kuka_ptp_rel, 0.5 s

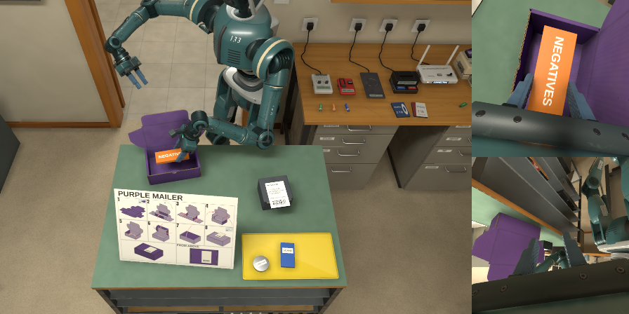R joints 51 67 -58 96 123 -76 78, 421 -242 1030, -11 74 -66, -88 -38 -28, 40. L joints 27 21 -21 109 32 -96 4, 511 158 987, 42 -23 -88, -47 -88 0, 54. Torso joints 487. Base. Camera 971 1010 2269, -40 -43 -81, -76 65 2

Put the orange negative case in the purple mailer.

L: PTP_REL {A1 -4.55, A2 -0.91, A3 -2.83, A4 -6.98, A5 -3.09, A6 10.92, A7 -3.20}
L: GRIP(41.8)
